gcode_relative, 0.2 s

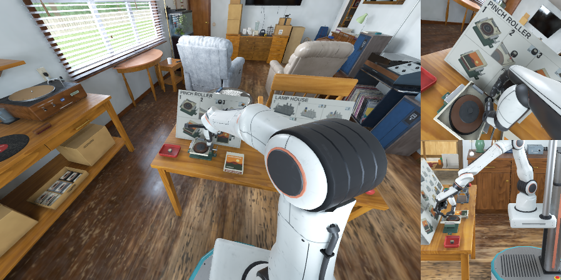R 623 310 72, 3 5 -100, 99 14 4, 5, tips 25 47 155, 25 83 157, 9 64 89, -14 61 80, -31 59 72. Camera 22 175 658, 71 15 -69, 21 -98 0

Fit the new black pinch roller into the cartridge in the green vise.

G91 G1 X0.0 Y0.0 Z0.0 A0.0 B0.0 C0.0 S5.6
M100 (thumb) -0.9 -5.0 1.0
M100 (index) -1.0 4.0 1.0
